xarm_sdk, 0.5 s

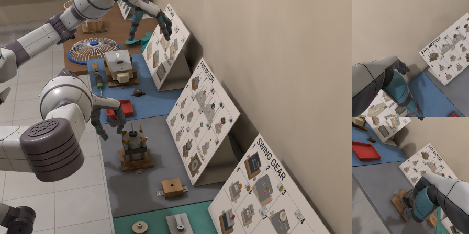R 568 30 122, 15 -15 -98, 86 50 6, 19, tips 21 30 153, 23 83 154, 9 55 93. L 709 396 321, 0 0 -100, -100 0 0, 119, tips 22 14 152, 30 -130 154, 6 -130 154. Camera 738 -1275 1004, 3 84 -54, 100 -5 -2
right.set_servo_cartesian([568.4, 30.3, 121.8, 176.6, 11.7, 119.4])
right.set_gripper_position(135)
right.move_thumb(21.3, 29.7, 153.1)
right.move_index(22.8, 83.3, 154.0)
right.move_middle(8.8, 54.5, 92.8)
left.set_servo_cartesian([709.3, 396.2, 321.1, 180.0, 0.1, -90.0])
left.set_gripper_position(850)
left.move_thumb(21.5, 13.7, 151.9)
left.move_index(29.9, -129.6, 153.6)
left.move_middle(5.8, -130.1, 154.5)

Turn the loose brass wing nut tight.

right.set_servo_cartesian([574.8, 50.6, 121.6, 176.8, 11.7, 119.9])
right.set_gripper_position(142)
right.move_thumb(21.4, 29.1, 153.1)
right.move_index(21.7, 85.9, 154.5)
right.move_middle(8.8, 54.2, 92.7)
left.set_servo_cartesian([708.9, 398.1, 320.8, 180.0, 0.0, -89.9])
